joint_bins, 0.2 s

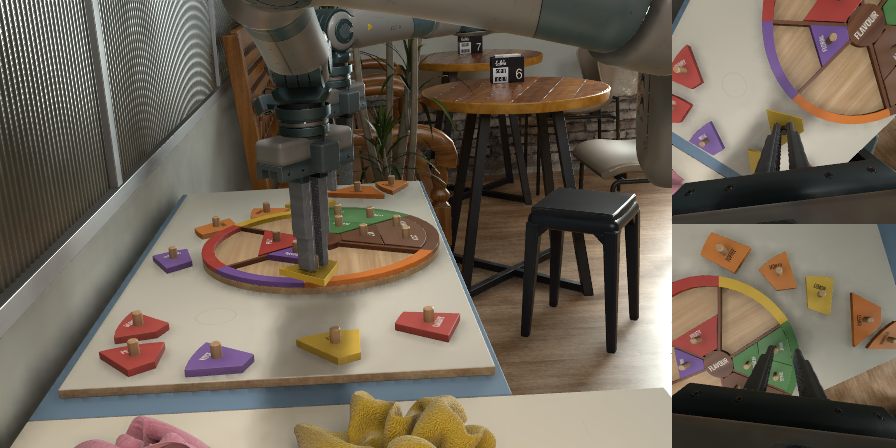R joints 88 43 -91 101 -92 88 79, 614 -234 850, 0 0 -100, -35 -94 0, 36. L joints 108 33 -118 116 -84 67 51, 534 152 844, 0 0 -100, -44 -90 0, 11. Torso joints 618. Base. Camera 192 1117 1198, 29 -91 -29, -96 -29 -6

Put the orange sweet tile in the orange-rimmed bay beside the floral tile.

128 137 129 125 128 128 114 71 122 109 138 108 134 134 65 1 128 128 128 128
